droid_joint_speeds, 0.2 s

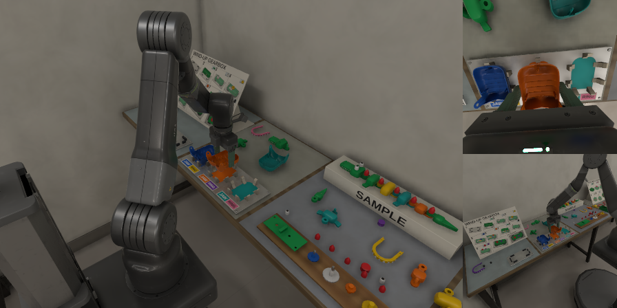R joints -40 42 93 0 46 39, 466 253 85, 0 0 -100, 1 -100 0, 76. Torso joints 442. Base. Camera -70 -513 815, 47 64 -61, 80 -61 -1

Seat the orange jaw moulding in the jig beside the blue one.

[-0.02, 0.05, 0.02, -0.03, -0.05, 0.00, 0.36, 0.000, 0.000, 0.000, 0.00]
